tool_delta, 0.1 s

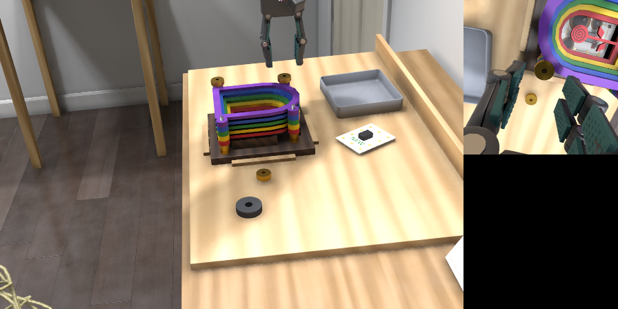R 64 483 1111, 0 100 0, -100 0 -2, 46. Camera 640, -4 54 84, 100 8 0

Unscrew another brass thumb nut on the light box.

R513500500500501541500
